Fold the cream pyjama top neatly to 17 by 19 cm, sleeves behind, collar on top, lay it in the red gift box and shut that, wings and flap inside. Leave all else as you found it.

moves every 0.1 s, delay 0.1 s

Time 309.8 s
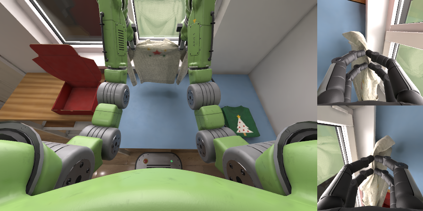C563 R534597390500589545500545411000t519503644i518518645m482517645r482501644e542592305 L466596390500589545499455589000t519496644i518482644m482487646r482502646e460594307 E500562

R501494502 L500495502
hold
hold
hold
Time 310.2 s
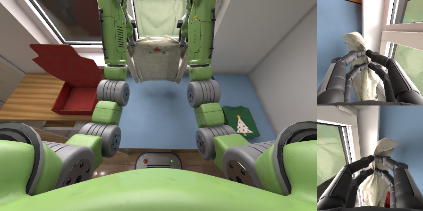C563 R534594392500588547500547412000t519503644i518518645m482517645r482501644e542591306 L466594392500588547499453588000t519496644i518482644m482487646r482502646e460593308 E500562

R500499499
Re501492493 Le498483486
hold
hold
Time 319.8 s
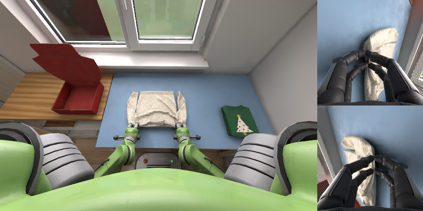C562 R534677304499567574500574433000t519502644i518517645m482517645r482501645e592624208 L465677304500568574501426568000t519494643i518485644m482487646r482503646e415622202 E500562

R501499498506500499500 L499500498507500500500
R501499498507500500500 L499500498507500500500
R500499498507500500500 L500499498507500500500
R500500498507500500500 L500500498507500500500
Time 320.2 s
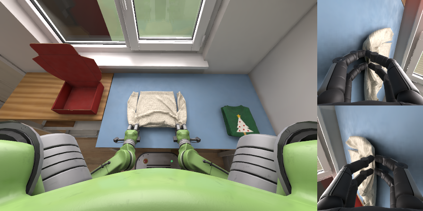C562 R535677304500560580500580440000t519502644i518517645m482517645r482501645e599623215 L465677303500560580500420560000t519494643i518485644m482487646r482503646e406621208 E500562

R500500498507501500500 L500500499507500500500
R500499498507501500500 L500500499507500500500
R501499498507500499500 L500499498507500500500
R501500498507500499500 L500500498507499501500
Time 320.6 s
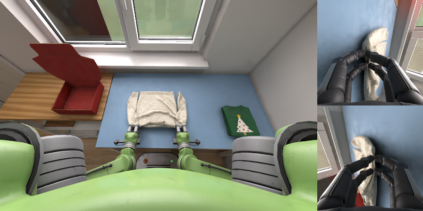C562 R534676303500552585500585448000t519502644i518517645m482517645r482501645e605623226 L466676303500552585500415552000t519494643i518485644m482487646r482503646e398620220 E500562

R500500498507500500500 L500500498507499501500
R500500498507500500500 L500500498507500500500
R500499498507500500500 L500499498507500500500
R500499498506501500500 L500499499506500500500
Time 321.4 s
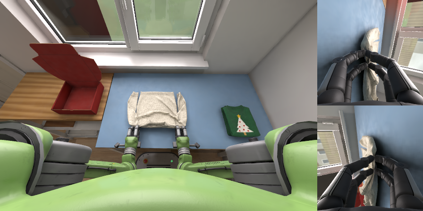C562 R535675301500535594500594465000t519502644i518517644m482517645r482501645e606625247 L466675301500535594500406535000t519494643i518485644m482487645r482503646e395622248 E500562

hold
hold
hold
hold
hold
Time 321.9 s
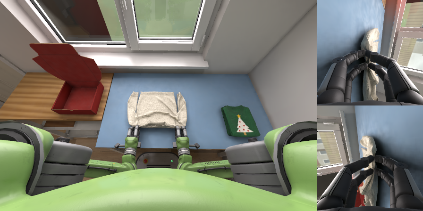C562 R534675301500534594500594466000t519502644i518517644m482517645r482501645e605625248 L466675301500535594500406535000t519494643i518485644m482487645r482503646e396623249 E500562

hold
Ri500463479r500536471 Lt500479485m500540474r500461469
R501499499t500514490i500470486m500470485r500525481 L500499499t500489492i500526488m500531483r500472480
Rt500494499i500487497m500487496r500501496 Lt500509500i500510497m500511495r500496494
R500499499t500481502i500501501m500501501r500482501 L500499499t500523503i500498502m500495500r500514500
R500499498t500480502i500505502m500504502r500480502 L500498498501500500500t500521503i500494503m500492501r500517501
R500498498m500507502r500481502 Lm500490502r500516502
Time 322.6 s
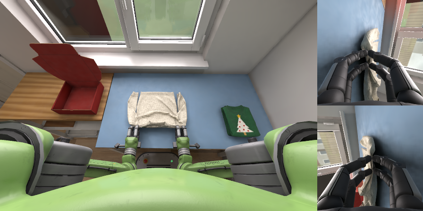C562 R535675301500534594500594466002t519494644i518512644m482513644r482496644e606625249 L466675301500535594500406535001t519505644i518488643m482489644r482506645e396623250 E500562

Rt500495500m500504501r500492501 L500499499m500495501r500507501
R500499499t500500501r500499500 L500499499m500499501
R501499498t500501500 L500499498r500499500
hold
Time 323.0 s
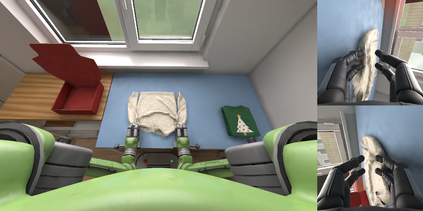C562 R535675301500535594500594465023t519480646i518519646m482519646r482480646e605625250 L465675301500534594500406534022t519519646i518481646m482480646r482520647e396623253 E500562

hold
L500499500
hold
hold
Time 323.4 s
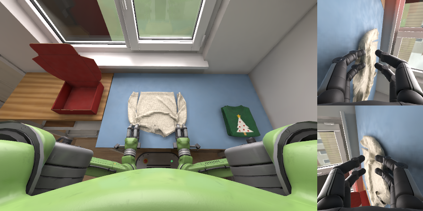C562 R535675300500535594500594465022t519481646i518519646m482519646r482481646e605625251 L465675300500534594500406534022t519519646i518481646m482481647r482519646e396623254 E500562

hold
R499497500498500499500t500502500i500497500m500498500r500502500 L501498500498500500500t500498500i500502500m500503500r500498500
R498495501495500499500t500504500i500495500m500495500r500504500 L503496501495500500500t500496500i500505500m500506500r500495500
R497493501492500500500 L504493501492500501500t500496500
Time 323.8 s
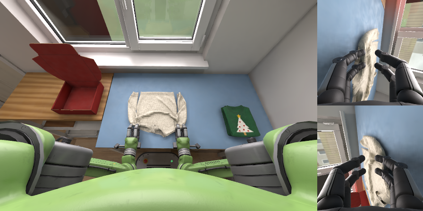C562 R534674300500537593501593463020t519482646i518518647m482518646r482482646e606624250 L466674300500536593500407536020t519518646i518482646m482482647r482518646e396622253 E500562

R496491501490500500500t500504500i500495500m500495500r500504500 L505490501489500501500t500496500i500505500m500506499r500495500
R496489502487500500500t500504500i500495500m500495500r500504500 L506489502487500500500t500496500i500505500m500506499r500495500
R496489504485500500500t500504500i500495500m500495500r500504500 L507489503485500499500t500496500i500505500m500505500r500495500
R495490505485500501500t500504500i500495500m500495500r500504500 L506490504485500499500t500496500i500505500m500504500r500495500
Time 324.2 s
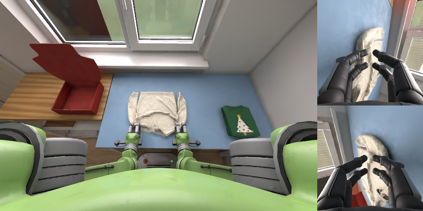C562 R533671301501550587501587450010t519487646i518512647m482513647r482486646e607623235 L468671301499550587501413550010t519513646i518487647m482488646r482513647e395621233 E500562

R494492505485500501500t500504500i500495500m500495500r500504500 L506492505485500499500t500496500i500505500m500504500r500495500
R495494506485500500500t500504500i500495500m500495500r500504500 L507495506485501500500t500496500i500505500m500505500r500495500
R495496507485500500500t500504500i500496500m500495500r500504500 L507496507485501500500t500496500i500504500r500495500
R495498507485499500500t500504500r500504500 L506497507484500500500t500499500i500502499m500502499r500498499
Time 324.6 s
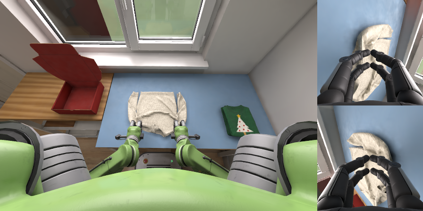C562 R531668304501570572500572430000t519492646i518506647m482507647r482491646e595625216 L471668304499570572500428570000t519508646i518493647m482493647r482507647e409623213 E500562

R495498507484499500500r500505500e458516496 L506498507484500500500t500492496i500513493m500513493r500486493e544519499
R496498507484500500500t500504498i500492497m500493497r500506498 L506498507484500500500t500488495i500518491m500518491r500482491
R495498507484500500500t500504498r500506497 L506498507484500500500t500496498i500507497m500507497r500492497
R495498508484500500500 L505498508484500500500t500498499i500505498m500505498r500495498
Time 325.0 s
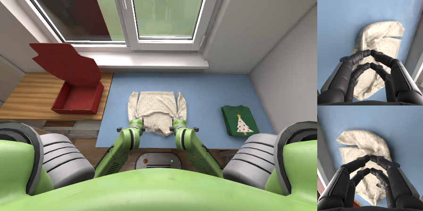C562 R529667306501584554500554416000t519493647i518506647m482505647r482493647e577630214 L474667306499584554500446584000t519506646i518495646m482495646r482506646e427630212 E500562

R496498508485500500500 L505499508484501500500i500505498r500495498
R496498507486500500500 L505499507486501500500m500505498
R497499506488500500500i500494497r500505498 L504499506488500500500r500495498
R498499505491500500500 L503499505491499500500i500504498
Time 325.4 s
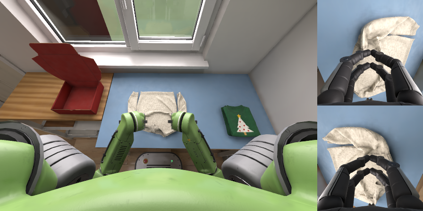C562 R527666309500594534500534406000t519493647i518506647m482505647r482493647e564633223 L476667308500594534500466594000t519507646i518495646m482494646r482506647e441634222 E500562

R499499503494500500500t500503498m500494497 L502499503493500500500m500504498
R499499501496500500500 L501499501t500498499r500496498
hold
Rm500495498r500504498
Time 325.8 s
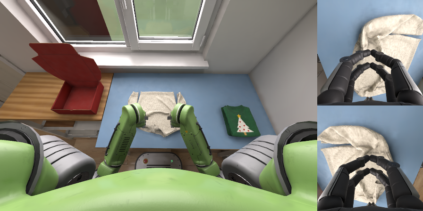C562 R526666310500597526500526403000t519493646i518505647m482505647r482493647e559633229 L476666310500597526500474597000t519507646i518494646m482494646r482506647e445633228 E500562

Ri500495498
R500501499 L500501499
R499504497499498500500 L500504499498500500500r500496498
R498508495496497499500t500503499 L501507500496501500500
R497512493494496499500 L502511500494502500500
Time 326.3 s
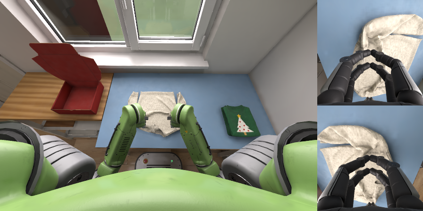C562 R526667309500597525501525403000t519493646i518505647m482505647r482492646e559633229 L476667309500597525500475597000t519507646i518495646m482494646r482507647e445634229 E500562

R496515492492495500500 L502515499492502500500
R496516491492494500500 L502516499491503500500
R496516490492494499500i500496498m500496498 L502516500492503500500
R496516490492494499500r500504498 L502516499492503500500
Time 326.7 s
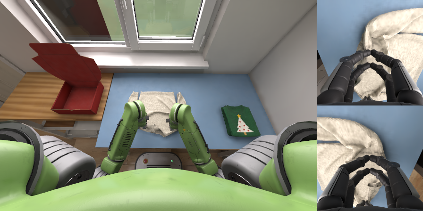C562 R524673305500599515508515401000t519493646i518505647m482505647r482492646e558633230 L477673309500599514504486599000t519507646i518495646m482494646r482507646e448634233 E500562

R496516490492495499500t500503498 L502515498492503500500
R497513492493496500500 L501513499493502500500t500493496i500511495m500511494r500489494
R498509494495497500500 L501510499495501501500t500481490i500526484m500526484r500473484
R499505497497498500500t500513494i500480489m500480489r500519490 L501505499t500472482i500538471m500538471r500461471
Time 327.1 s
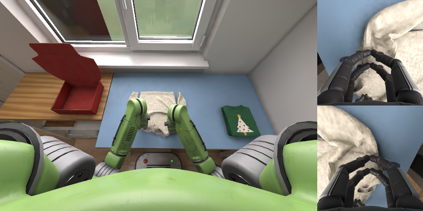C562 R523680301500600503516503401000t519493646i518505647m482505646r482492646e557633232 L478680308500600502508498600000t519507646i518495646m482494646r482506646e450634237 E500562

Rt500524486i500466476m500466476r500533478 Lt500472481i500539470m500539470r500461470
Rt500529481i500460468m500460468r500539470
Rm500461469
Rr500539471 Lt500473482
R500500499i500460469 Lm500539471r500461471
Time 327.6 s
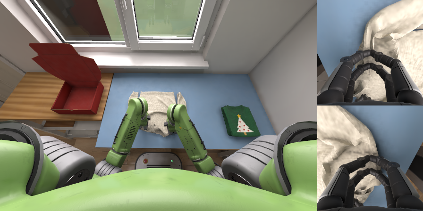C562 R523682300500600500518500402000t519495645i518504646m482503645r482494645e557634233 L478681308500600500508500600000t519505645i518496645m482496645r482505645e450635238 E500562

R500501499 L500501500
Rt499528482i500459468r500539471
hold
R500501500 L500500499
Rt500528482
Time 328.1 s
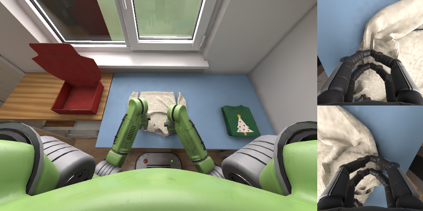C562 R523682300500600501518500402000t518495645i518504646m482503645r482494645e557634233 L478682308500600500508500600000t519505645i518496645m482496645r482505645e450635238 E500562

L500501499
R500500499
hold
hold
hold
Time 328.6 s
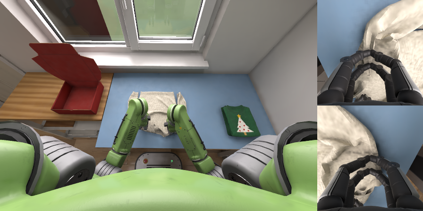C562 R523682300500600501518500402000t518495645i518504646m482503645r482494645e557634233 L478682308500600500508500600000t519505645i518496645m482496645r482505645e450635238 E500562

R500500499 L499500498
R500501498 L499500496500501500500
R500501496 L498501494
R501500495 L498501492500501500500
R501500494 L498500490500502500500
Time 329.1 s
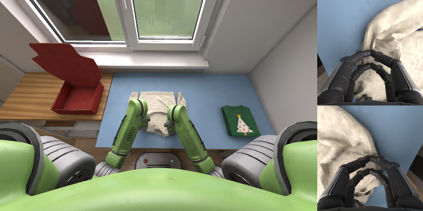C562 R523683300500600500518500402000t518495645i518504646m482503645r482494645e557634232 L478682307500600500509500600000t519505645i518496645m482496645r482505645e450635237 E500562

R500501494 L498501489
R500501495 L497501489500501500500
R501501495m500461470 L497501489500502500500r500460470
R501501494 L498501490
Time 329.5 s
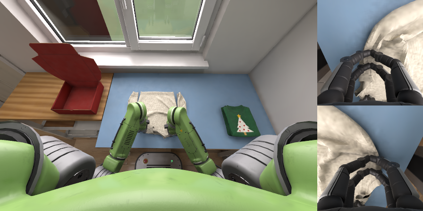C562 R523683298500600501518501402000t518495645i518504646m482503645r482494645e558634231 L477682303500600500511500599000t519505645i518496645m482496645r482505645e448634233 E500562

R500502494 L498501489499501500500
R500502494 L498501489499502500500
R501502493499500500500i500459469 L498502489
R501502493 L498501489500501500500
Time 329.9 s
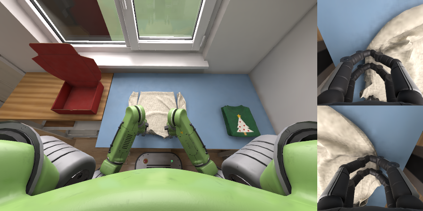C562 R523683296500600501518501402000t518495645i518504646m482503645r482494645e560633229 L476683298500600500514500599000t519505645i518496645m482496645r482505645e446634229 E500562

R501502493 L497501489500501500500
R501502493 L497501489500502500500
R501502493 L498501489500502500500
R500502494 L498501491
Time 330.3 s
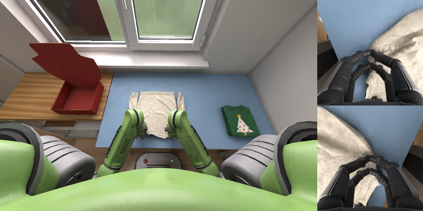C562 R523683294500600501518501402000t518495645i518504646m482503645r482494645e561633227 L475683294500600500516500599000t519505645i518496645m482496645r482505645e444633224 E500562

R500502495 L498501493499501500500
R500502496 L499501495
R500502497
hold
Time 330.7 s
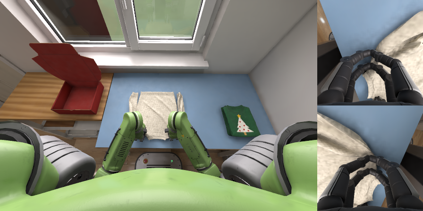C562 R523683292500600501518501402000t518495646i518504646m482503645r482494645e562633226 L474683291501600500517500599000t519505645i518496645m482496645r482505645e443632222 E500562

hold
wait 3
R500495498499501500500t500525484i500464473m500465474r500535475 L499496500501501500500t500478486i500534476m500533476r500466476
R501488498499502500500t500509494i500484489m500485490r500516490 L498490501501502500500t500501498i500508494m500507494r500492494
R501479500500503501500t500488500i500510499m500511500r500491500 L498483502500502500500t500523502i500473502m500473502r500526502
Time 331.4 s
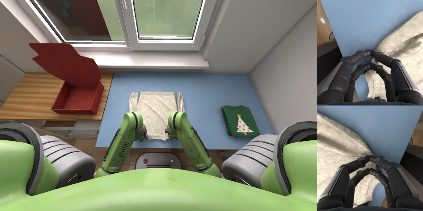C562 R523682292501600500517500402000t518495645i518504646m482503645r482494645e562633226 L474682291501600500518500598000t519505645i518496645m482496645r482505645e443632222 E500562

R501474501500505501500t500481501i500520500m500521501r500482501 L498478504500503500500t500536502i500461502m500461502r500539502
R501476501500507501500i500520502r500483502 L497477505500504501500t500532501i500462502m500464502r500536502
R501482501501508502500 L497478506500505501500
R502487500502512503500 L496482508500508500500
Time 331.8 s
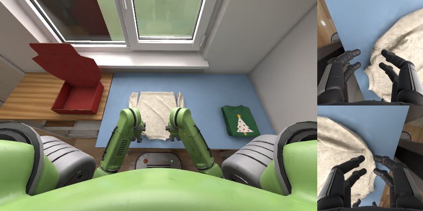C562 R524672292499600500510500401025t518478646i518519646m482519646r482480646e561630227 L473674293500600500522500597058t519538647i518464647m482464648r482537648e444629223 E500562

R503490500504515504500 L495487510500511500500
R503492500504516505500 L495490512500513501500
R503493501504516505500 L495491513500514500500
R503493501505517505500 L494491514500514500500
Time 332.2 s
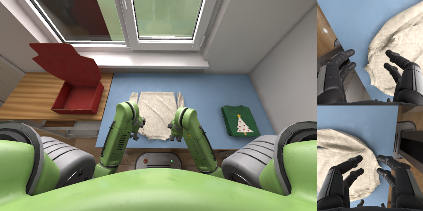C562 R525668292494600506489505401033t518475646i518524647m482524647r482476646e561630224 L471668297500600500537500593072t519544646i518456647m482456647r482544647e447626227 E500562

R503493501505517505500 L494491515500514500500
R503494500504517505500 L495491517501514500500
R503495500504516505500 L495492518501514500500
R503495501505516505500 L494493520500514501500
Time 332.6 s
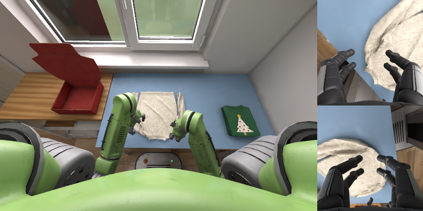C562 R526665293489598515464510407033t518475646i518524647m482524647r482476646e563632219 L469664303500600500556500583072t519544646i518455647m482456647r482544647e449622232 E500562

R503495502505517505500 L494493521500514501500
R503496501504517505500 L495493522501514500500
R503496501504516505500 L495494523501514500500
R504496501505516505500 L494495524500514500500
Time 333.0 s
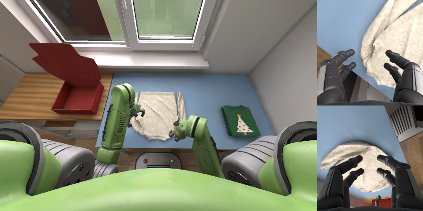C562 R527663294486596525441512420033t518475646i518524647m482524647r482476646e565633214 L466661313500600500572500569072t519544646i518455647m482456647r482544647e452619240 E500562

R504497501505517505500 L494495525500513500500
R504498501505517505500e511493488 L495495527501513500500
R503498502505516505500e512492489 L495495528501514500500
R504498502505517505500 L494496530501514500500
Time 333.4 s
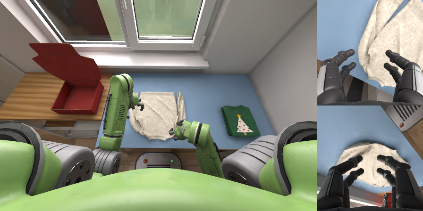C562 R529661295486593535422512438033t518475646i518524647m482524647r482476646e569632208 L464659324500600500585500553072t519544646i518455647m482456647r482544647e453617250 E500562

R504498502505517505500 L494497531501514500500
R504498502504517505500 L495497532501514500500
R504499502504516505500 L494497533501514500500
R504499501505516505500 L494497534501514500500
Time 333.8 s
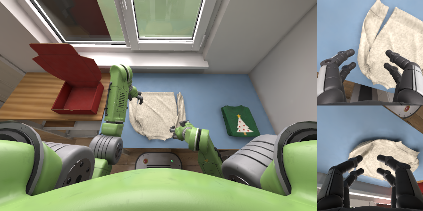C562 R531661296490589545408509461033t518475646i518524647m482524647r482476646e574630205 L461658337500600500594500533072t519544646i518455647m482456647r482544647e454614263 E500562

R504499502505516505500 L494498534501513500500
R503499502504515505500 L495498532501512500500
R503500501504513504500 L496498528501511500500
R502500501503511503500 L497499524501509500500
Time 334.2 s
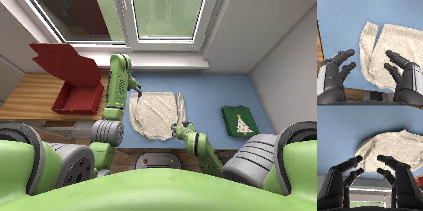C562 R533660297495585552401504484033t518475646i518524647m482524647r482476646e580629205 L459657352500600500599500513072t519544646i518455647m482456647r482544647e454610277 E500562

R502500501503509502500 L497499521501507500500
R502499500502507502500 L497499516501505500500
R501499500501505502500 L498499511501504500500
Re503491500
